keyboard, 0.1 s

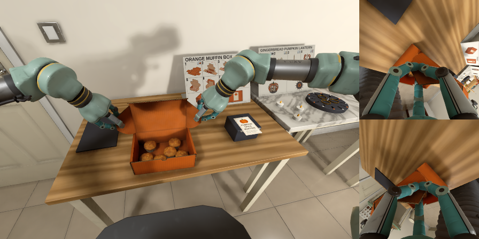R 75 360 444, -41 89 21, 27 33 -90, 0, tips 0 -7 146, 6 2 146, -8 5 147. L -222 359 404, 34 89 31, 2 -33 94, 0, tips 0 5 146, 6 -4 146, -9 -7 146. Base. Head -8 40. Camera 526, 0 64 77, 100 0 0

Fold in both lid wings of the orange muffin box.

R> a2 s2 k1 e2 j1 z7 L> d2 s1 k1 q3 l1 z5
